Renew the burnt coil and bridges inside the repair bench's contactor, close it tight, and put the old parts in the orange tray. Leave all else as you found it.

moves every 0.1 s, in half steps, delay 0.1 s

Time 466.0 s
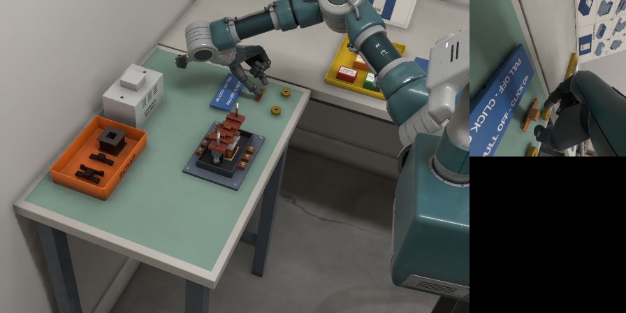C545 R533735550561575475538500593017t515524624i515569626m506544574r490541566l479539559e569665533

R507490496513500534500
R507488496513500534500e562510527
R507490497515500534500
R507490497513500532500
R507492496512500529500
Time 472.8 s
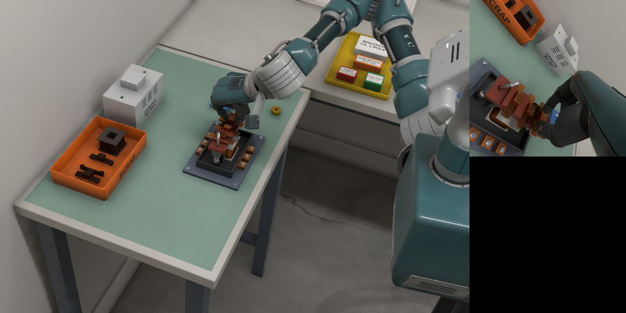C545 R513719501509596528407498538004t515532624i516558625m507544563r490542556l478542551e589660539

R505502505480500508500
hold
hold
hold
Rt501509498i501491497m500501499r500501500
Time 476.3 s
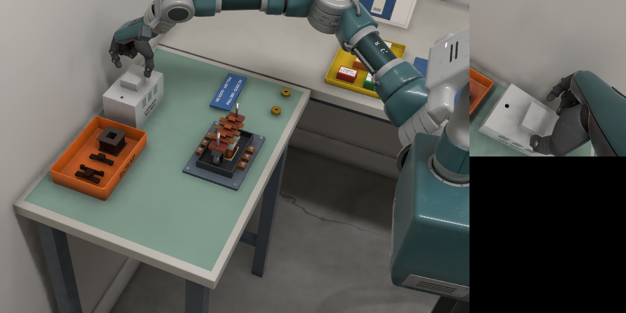C545 R456713530501600499408501538038t515510624i515583625m507544574r490540566l479539559e563662529

hold
R503500497
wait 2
R502500499
hold
R503500497
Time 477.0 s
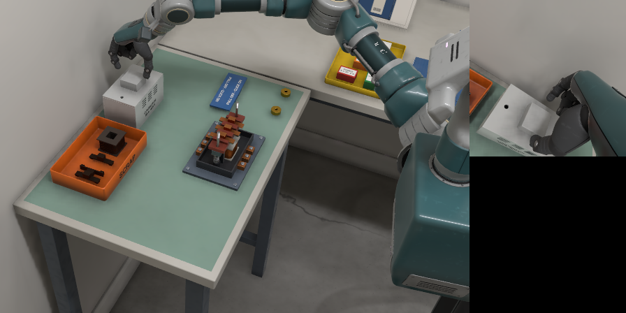C545 R456714531500600499408500538038t515510624i515583625m507544574r490540566l479539559e563663529

hold
hold
R502514499
R504528499
R502534499
R502526499
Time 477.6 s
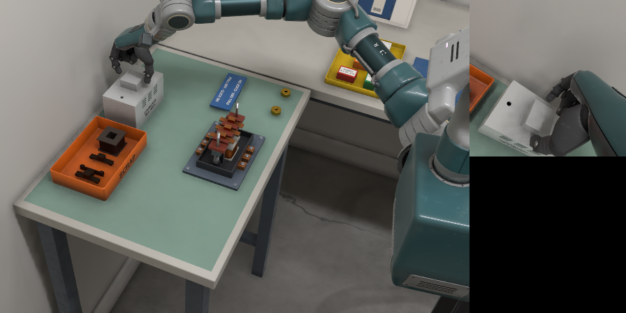C545 R457718531500600499408500538038t515510624i515583625m507544574r490540566l479539559e563664529

R503516497
hold
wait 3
R500496498
hold
R501496496
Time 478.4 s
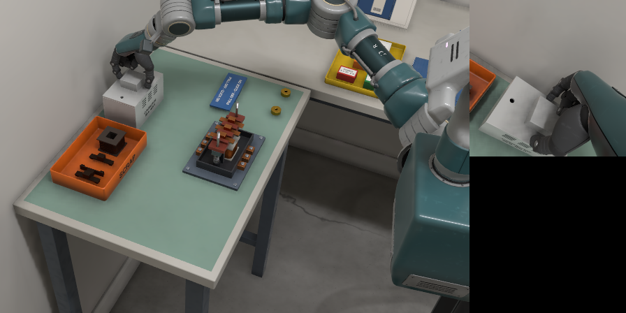C545 R457721531500600499408500538038t515510624i515583625m507544574r490540566l479539559e563666530

hold
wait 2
Rt500505500i500494500
Rt500511500i500488500
Rt500511500i500488500
Rt500510500i500488500
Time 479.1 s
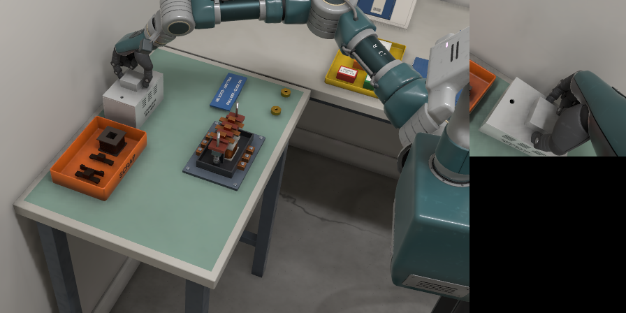C545 R457720531500600499408500538027t515517624i515575625m507544574r490540566l479539559e563666530

Rt500502500i500496500
Rt501512498i502487497m500500498r500500498l500500498
Rt502522494i503477493m500500497r500500497
R502500499t502526493i503475492m500500497l501500497
Rt502529492i503473491m500500497r500500497
Rm500500497r500500497l501501497
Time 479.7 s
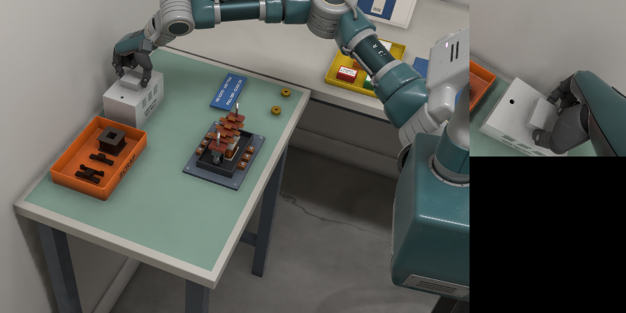C545 R457721531500600499408500538024t515519624i515572625m507544571r491540563l479539557e563666530

Rm500500497
Rm500500497r499500497l500500498
Rm500500497l500500498
Rm500500497r500501497l500500498
R501498496
